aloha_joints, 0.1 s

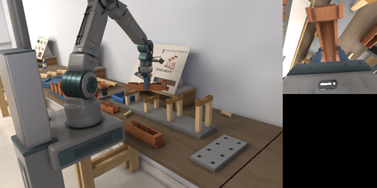R joints -26 28 -15 111 10 42 59, 516 109 171, 0 0 -100, -81 -58 0, 50. Torso joints 577. Base. Camera -329 -837 548, 61 73 -32, 75 -66 -5
[-0.450, 0.482, -0.267, 1.939, 0.181, 0.740, 1.028, 0.45, 0.577, 0.000, 0.000, 0.000]

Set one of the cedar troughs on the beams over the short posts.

[-0.569, 0.551, -0.325, 1.872, 0.255, 0.753, 1.365, 0.34, 0.577, 0.000, 0.000, 0.000]
